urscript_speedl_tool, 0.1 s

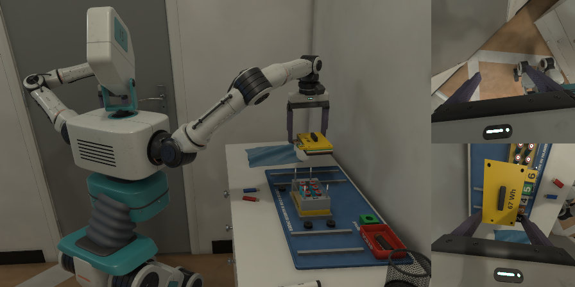R 299 445 1139, 0 100 1, -100 0 -2, 105. L -487 453 1522, 0 100 0, 86 0 -52, 128. Base. Camera 610, -2 37 93, 100 6 0

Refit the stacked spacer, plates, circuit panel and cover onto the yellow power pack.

speedl(in_tool([0.150, 0.041, -0.001, 0.00, 0.00, 0.00]), a=5) # right
rq_move(63) # right
speedl(in_tool([0.000, 0.000, 0.000, 0.00, 0.00, 0.00]), a=5) # left
rq_move(0) # left
set_base([0.000, 0.000, 0.00])
